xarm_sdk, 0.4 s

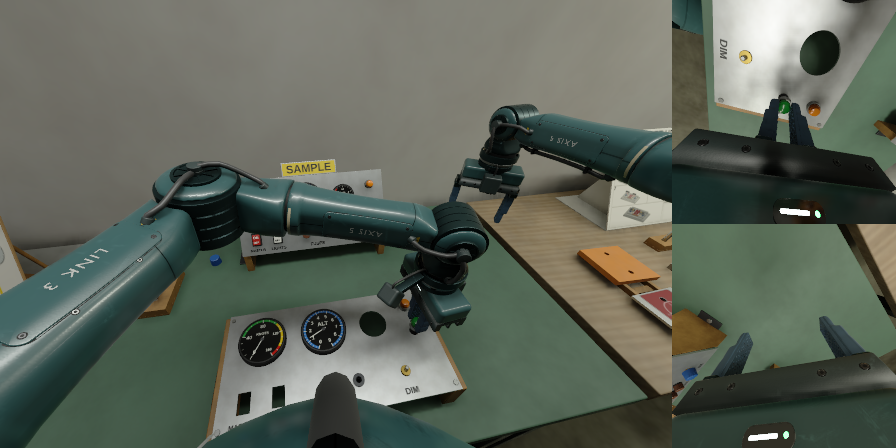R 591 -334 165, -1 0 -100, -39 -92 0, 94. L 342 -147 115, 1 0 -100, 97 24 1, 16. Base. Head 0 40. Camera 114 0 527, 77 0 -64, 0 -100 0
right.set_servo_cartesian([591.3, -334.2, 165.3, 179.8, 0.6, -22.9])
right.set_gripper_position(727)
left.set_servo_cartesian([342.4, -146.5, 114.6, 179.5, 0.3, 103.8])
left.set_gripper_position(122)
base.move(0.0, 0.0, 0.0)
head.move(-0.1, 40.0)

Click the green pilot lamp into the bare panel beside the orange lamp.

right.set_servo_cartesian([591.3, -334.2, 165.4, 179.8, 0.6, -22.9])
left.set_servo_cartesian([342.3, -146.6, 95.8, 179.5, 0.3, 103.8])
left.set_gripper_position(0)
base.move(0.0, 0.1, 0.0)
